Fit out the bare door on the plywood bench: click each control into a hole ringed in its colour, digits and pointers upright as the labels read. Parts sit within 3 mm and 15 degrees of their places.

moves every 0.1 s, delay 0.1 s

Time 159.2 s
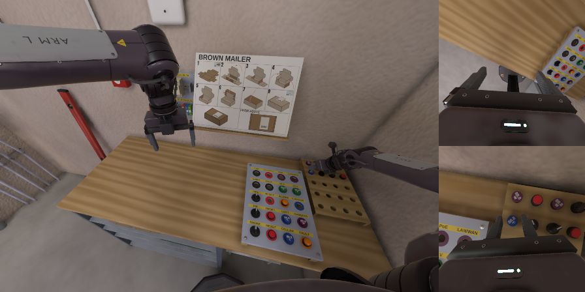C544 R631666380497587550600500506041e619562283 L463590344500600500599500517110e420509282

R499512499
R499514499
R499513499
R499508499
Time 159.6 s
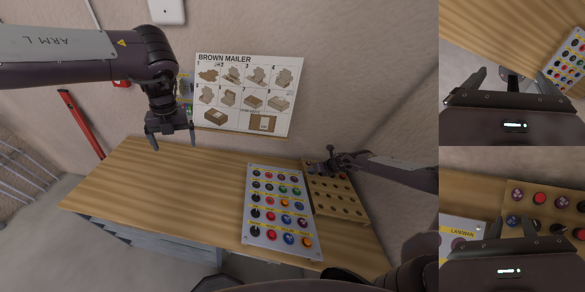C544 R631672380497587550600500506041e617565286 L463590344500600500599500517110e420509282

R499504498
hold
R499499498
R499498499500500500460
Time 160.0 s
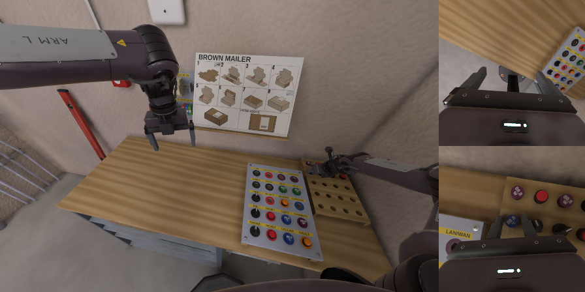C544 R631673380497587550600500506041e617565287 L463590344500600500599500517110e420509282

hold
hold
hold
R499499498
hold
